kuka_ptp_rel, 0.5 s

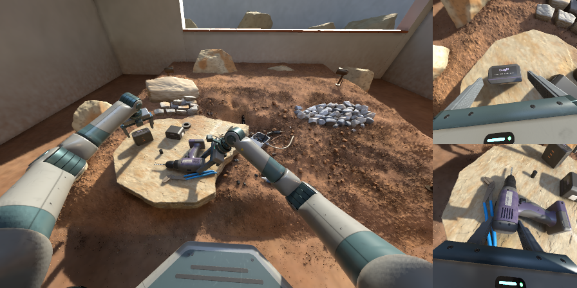R joints 48 11 -50 90 -117 79 -35, 617 112 235, 5 62 -78, 100 1 7, 67. L joints 65 40 -52 69 39 -87 61, 808 496 298, 37 32 -88, 68 -73 2, 128. Torso joints 86. Camera 137 5 818, 74 4 -67, 5 -100 0

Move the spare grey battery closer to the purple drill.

R: GRIP(57.2)
L: PTP_REL {A1 -0.20, A2 -4.08, A3 5.17, A4 -3.59, A5 -0.35, A6 -2.79, A7 15.97}
